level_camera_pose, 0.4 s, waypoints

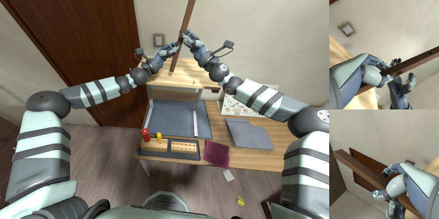R 72 116 494, -85 -52 7, 9 -1 100, 50, tips 13 8 105, 20 71 105, 5 70 105, -9 34 56. L 52 163 496, 92 -39 1, 0 -1 -100, 15, tips 13 -23 104, 20 -51 105, 5 -51 105, -9 -36 46. Base. Head 6 48. Camera 819, 0 74 67, 100 0 0
R518529373415448507509499600050t500500500i500500500m500500500r500500500 L513541374592461501500499400015t500500500i500500500m500500500r500500500 B500500500 E500500

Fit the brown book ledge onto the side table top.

R518529374415448507509499600040t500505500i500495501m500496500 L513541374592461501500499400001t508455470i496525487m498522487
